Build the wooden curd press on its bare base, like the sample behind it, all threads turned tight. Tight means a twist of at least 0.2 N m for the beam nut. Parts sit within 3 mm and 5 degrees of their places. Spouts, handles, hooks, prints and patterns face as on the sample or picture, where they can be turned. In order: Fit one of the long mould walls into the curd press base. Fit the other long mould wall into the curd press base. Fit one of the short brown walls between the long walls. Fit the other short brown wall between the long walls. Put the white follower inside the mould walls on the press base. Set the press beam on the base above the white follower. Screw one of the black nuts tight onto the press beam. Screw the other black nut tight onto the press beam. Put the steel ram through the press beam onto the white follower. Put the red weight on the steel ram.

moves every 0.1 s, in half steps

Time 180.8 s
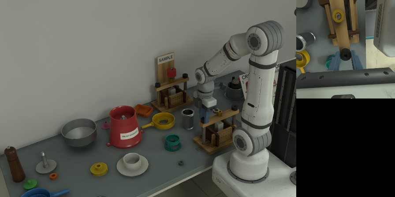C531 R552732575500600500544500410027e589612515

R500500500500510500500
hold
R500500500500504500500
hold
R500500500500504500514
hold
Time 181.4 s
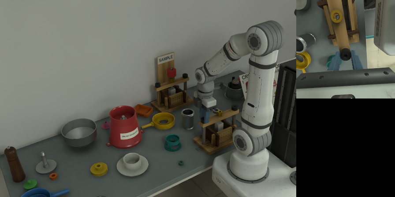C531 R552732575500600500541500409027e589612515

R500500500500502500500
hold
hold
hold
R500496500
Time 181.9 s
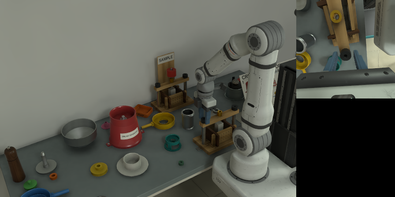C531 R552732575500600500540500409041e589612515

R501476502
R501456511500498500493
R505450539500488500500
R509458569500478500500
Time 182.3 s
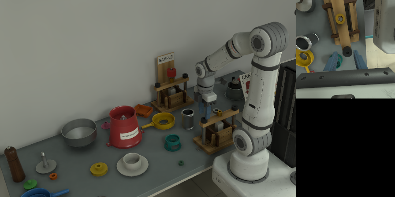C531 R552725578500600500543500410039e590612512

R516480592500470500500
R520498600500464500500
R523510605500462500500
R521512611501462498500
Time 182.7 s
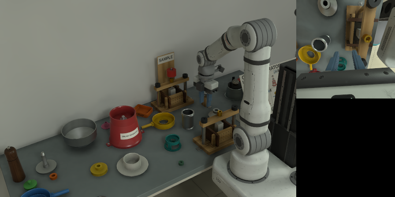C531 R555722595499600500561500420034e584612525

R521512613501462498500
R521512613502462501500
R521512613502464501500
R521510611502464501500
